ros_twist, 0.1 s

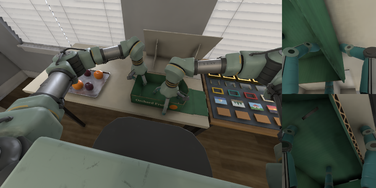R 441 -57 14, 2 0 -100, -47 88 -1, 142, tips 0 -82 147, 70 41 147, -71 41 147. L 560 107 28, 10 -13 -99, -12 98 -14, 49, tips 0 33 142, 28 -15 143, -28 -15 144. Base. Head 12 54. Camera 91 15 524, 58 12 -81, 20 -98 0

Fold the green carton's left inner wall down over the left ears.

right_twist: {linear: {x: 0.000, y: 0.000, z: 0.000}, angular: {x: 0.00, y: 0.00, z: 0.00}}
right_gripper: {position: 0.133}
right_thumb: {thumb_x: 0.000, thumb_y: 0.000, thumb_z: 0.000}
right_index: {index_x: 0.000, index_y: 0.000, index_z: 0.000}
right_middle: {middle_x: 0.000, middle_y: 0.000, middle_z: 0.000}
left_twist: {linear: {x: 0.010, y: 0.010, z: -0.015}, angular: {x: 0.06, y: -0.08, z: 0.08}}
left_gripper: {position: 0.030}
left_thumb: {thumb_x: 0.000, thumb_y: -0.012, thumb_z: -0.010}
left_index: {index_x: -0.012, index_y: 0.008, index_z: -0.009}
left_middle: {middle_x: 0.011, middle_y: 0.003, middle_z: -0.008}
cmd_vel: {linear: {x: 0.000, y: 0.000}, angular: {z: 0.00}}
head: {pan: 0.00, tilt: 0.00}
